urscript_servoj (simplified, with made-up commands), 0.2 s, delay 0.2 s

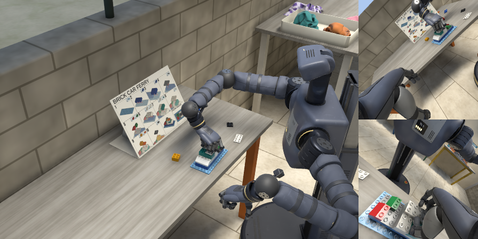R joints 91 17 -92 80 128 -90 -89, 445 -2 69, -2 -2 -100, -89 46 0, 16, tips 17 25 107, 17 67 108, 6 45 63, -10 42 56, -22 42 51. L joints 109 106 -88 119 111 -77 -25, 357 420 162, 0 0 -100, -77 64 0, 77, tips 15 -1 124, 24 -93 125, 6 -92 125, -10 -41 66, -21 -40 60. Torso joints 508. Base. Camera 472 1349 1177, 7 -82 -57, -100 -9 0
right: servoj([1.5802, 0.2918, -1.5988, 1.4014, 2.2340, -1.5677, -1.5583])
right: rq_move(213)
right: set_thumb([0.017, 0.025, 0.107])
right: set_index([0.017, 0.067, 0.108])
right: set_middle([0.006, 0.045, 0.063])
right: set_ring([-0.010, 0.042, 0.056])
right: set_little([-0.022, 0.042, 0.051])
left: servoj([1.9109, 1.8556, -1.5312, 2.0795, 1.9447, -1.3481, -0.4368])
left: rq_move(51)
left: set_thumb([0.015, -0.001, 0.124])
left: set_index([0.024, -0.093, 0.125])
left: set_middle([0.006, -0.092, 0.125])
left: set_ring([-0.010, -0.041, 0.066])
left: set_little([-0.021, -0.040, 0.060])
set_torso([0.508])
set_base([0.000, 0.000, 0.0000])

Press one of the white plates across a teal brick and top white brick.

right: servoj([1.5756, 0.2910, -1.5978, 1.3998, 2.2297, -1.5668, -1.5593])
right: rq_move(204)
right: set_thumb([0.017, 0.022, 0.107])
right: set_index([0.017, 0.070, 0.108])
right: set_little([-0.022, 0.041, 0.051])
left: servoj([1.9112, 1.8561, -1.5302, 2.0797, 1.9453, -1.3493, -0.4366])
left: rq_move(52)
left: set_ring([-0.010, -0.041, 0.065])
